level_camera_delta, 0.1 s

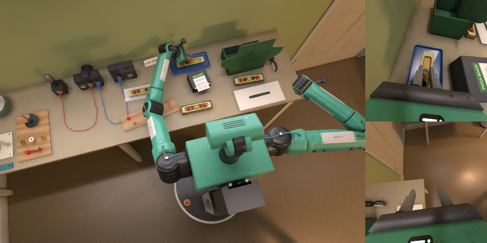R 673 1275 585, 54 82 19, 33 0 -95, 57. L 25 1391 886, 70 70 18, 25 0 -97, 17. Base. Camera 1461, -2 95 31, 100 2 0

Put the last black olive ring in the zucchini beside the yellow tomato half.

R500500500500500500500 L510509501500500501497 B500500500
